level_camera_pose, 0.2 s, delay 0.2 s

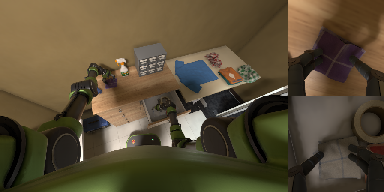R 146 968 357, -1 94 33, 98 -5 19, 55, tips 0 -37 146, 12 36 146, -12 35 146. L -354 828 598, 1 100 0, 84 0 54, 60, tips 0 39 146, 12 -38 146, -12 -38 146. Base. Camera 1015, 0 89 45, 100 0 0
R537742339499594533598495519055t500500500i500500500m500500500 L412707400501600500584500554060t500500500i500500500m500500500 B500500500

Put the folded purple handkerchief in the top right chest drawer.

R537747340495594534595494530056t500500499 Lm500499500
